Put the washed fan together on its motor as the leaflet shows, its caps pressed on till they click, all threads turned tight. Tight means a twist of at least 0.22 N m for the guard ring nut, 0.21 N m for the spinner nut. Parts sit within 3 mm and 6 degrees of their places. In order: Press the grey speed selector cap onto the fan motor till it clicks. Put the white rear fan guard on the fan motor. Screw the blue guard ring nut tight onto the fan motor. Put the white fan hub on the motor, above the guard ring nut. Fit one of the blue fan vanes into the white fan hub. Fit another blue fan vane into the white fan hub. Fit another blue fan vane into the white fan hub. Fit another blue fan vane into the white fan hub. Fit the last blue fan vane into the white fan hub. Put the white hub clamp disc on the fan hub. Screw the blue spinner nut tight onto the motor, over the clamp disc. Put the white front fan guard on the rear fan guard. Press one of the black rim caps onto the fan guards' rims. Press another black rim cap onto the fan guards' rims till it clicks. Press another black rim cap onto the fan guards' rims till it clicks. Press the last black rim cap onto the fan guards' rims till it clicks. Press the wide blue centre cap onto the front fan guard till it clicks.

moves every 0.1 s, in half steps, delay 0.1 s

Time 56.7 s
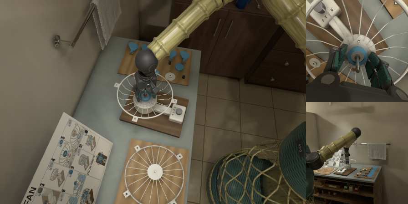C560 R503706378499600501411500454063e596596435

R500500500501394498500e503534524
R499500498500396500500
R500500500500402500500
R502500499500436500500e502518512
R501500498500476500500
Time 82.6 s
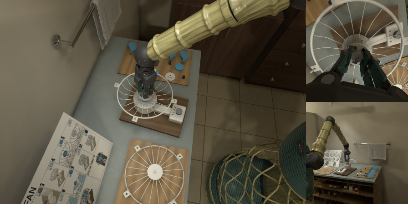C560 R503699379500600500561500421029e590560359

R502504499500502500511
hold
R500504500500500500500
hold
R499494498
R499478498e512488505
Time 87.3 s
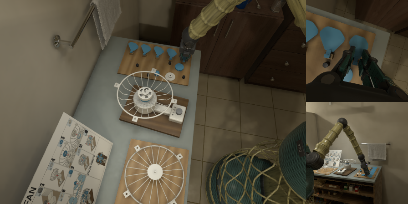C560 R560727460507594532598500481015e593567396

hold
hold
hold
R500486500
R501470502
R502452501
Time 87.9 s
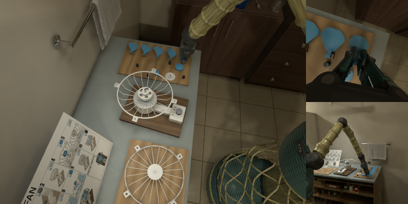C560 R559724460507594532598500481013e594564396

R501442496500498500500e543460504
R487428483499492498500e548452494
R471422467499486498500e547450477
R454430445502478499500
R441444430502470501500
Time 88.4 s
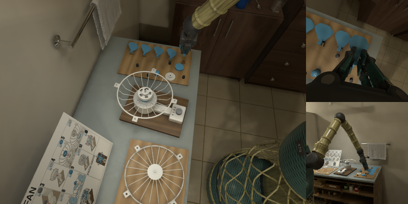C560 R554706453503594533600499491013e606552390

R435454421502466499500
R433458422502466499500
R433460422502466501500e513480467
R432460420502464501500e515482475
R434460420502464501500e514484477
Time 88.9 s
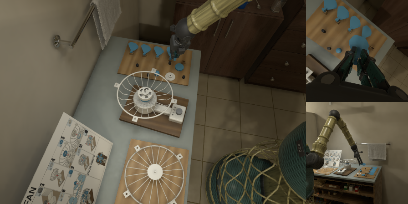C560 R536694432492593535597499524013e609546379

R434460420501466502500
R432460420501466502500
R432460420501466502500
R432460420501464502500
R432460420501464502500e507496502
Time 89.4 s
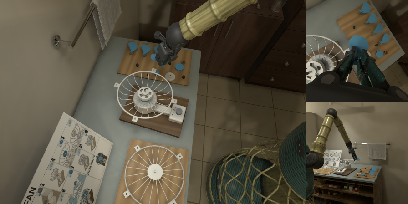C560 R517683410480593532584499554013e612544374

R435460421501466504500e504498507
R435462421501466504500e500500508
R432472420501464504500e490508507
R435490423501466504500e478516503
R452532444501476502500e463526494
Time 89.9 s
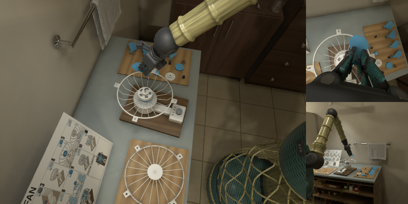C560 R499675388469592525563500578013e610545375

R471566467500486500500e452536487
R487568485e460532485
R497550497501498502500
R504526499
hold
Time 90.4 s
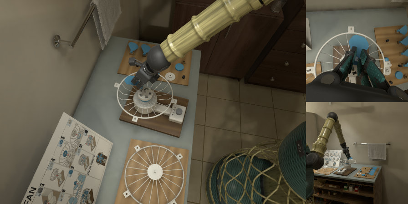C560 R495689384467591524557500582013e601552371

hold
hold
hold
hold
hold
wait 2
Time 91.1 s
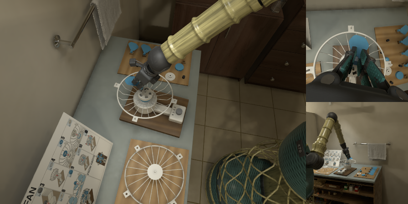C560 R495689384467591524557500582013e601552371

R500502500
R501506502498502501500
R501510502498504501500
R502510501500506500500
R502510499500506500500
R502510499500506500500
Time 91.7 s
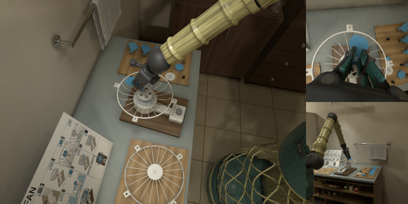C560 R496691384467591524560501580013e599553369

R501510502
R497510503
R496508501
R498508499
R499508498500498500500
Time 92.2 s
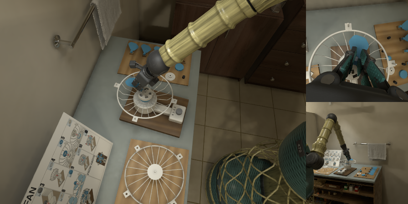C560 R495694384468591525562501579013e597554368

R501510498500494500500
R499510498500492500500
R499510498500490500500
R499508496
hold
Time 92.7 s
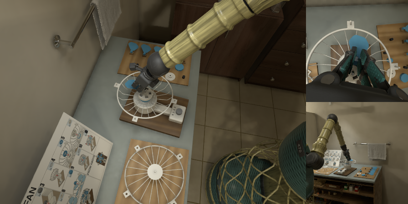C560 R495697384466591522556500583013e596555370

hold
hold
hold
R500502500500498500510
R500502500500498500507
hold
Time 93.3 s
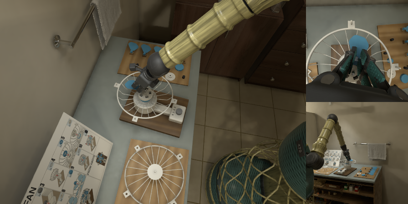C560 R495697384466591522556500583023e596555370

hold
R502488499
R500470500
R503448503500502500500
R505426509500504500500e543468531
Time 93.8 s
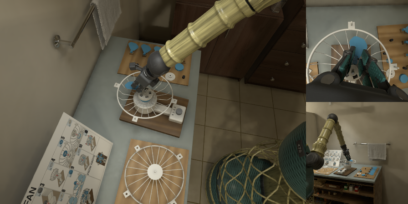C560 R495693384466591522556500583020e600553372

R516428526498512499500e545468532
R532450559498524499500e538472522
R543482579499534498500e524484511
R547510586499536496500e508494506
R550528589499538496500e497502505
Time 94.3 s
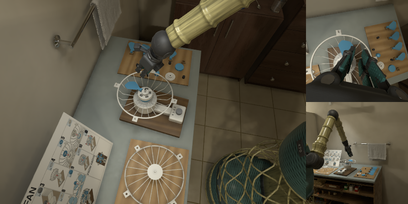C560 R502680398472592527571501570020e608547377

R550530591499538498500
R550530589499538498500
R552528589499538498500
R552530589499538496500
R550528589499538496500e490516530
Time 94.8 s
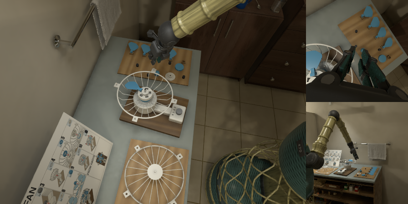C560 R516688422485593533591500541020e606549381

R550528589498538499500
R550530589498536499500
R549528588499536498500
R549528586499538498500e488522535
R548536582498536501500e488526543
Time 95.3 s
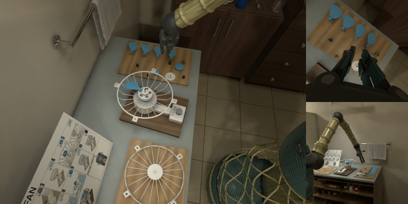C560 R530696447498594534600499507020e603554391

R544550579498534501500e480534546
R534562563499526498500
R522574539499516498500
R512570517500508500500
R504552507502504501500
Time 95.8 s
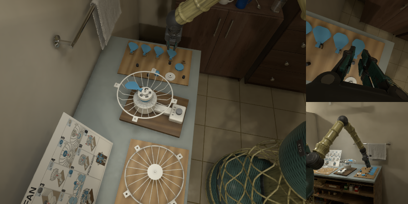C560 R539713463507595531598498483020e596565401

R500530500
R501512498
hold
hold
hold
